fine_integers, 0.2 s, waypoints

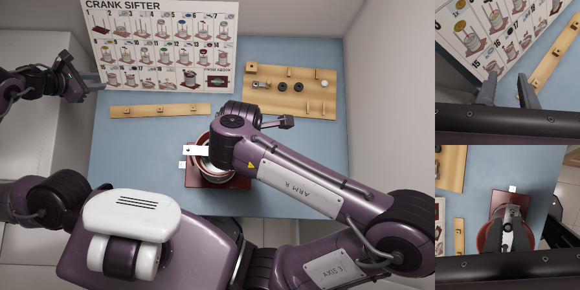R 337 -92 267, 9 -12 -99, -84 -55 -1, 14. L 400 377 126, 52 -36 -78, -57 -82 0, 29. Base. Camera 115 -102 1109, 22 9 -97, 35 -94 0
33719,-9248,26675,26988,-14595,2068,1379,40009,37707,12581,26592,-8248,9401,2925,0,0,0

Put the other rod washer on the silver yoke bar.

33317,-9768,25491,26944,-14599,1915,0,40123,37685,12550,26594,-8244,9405,2925,12,8,0
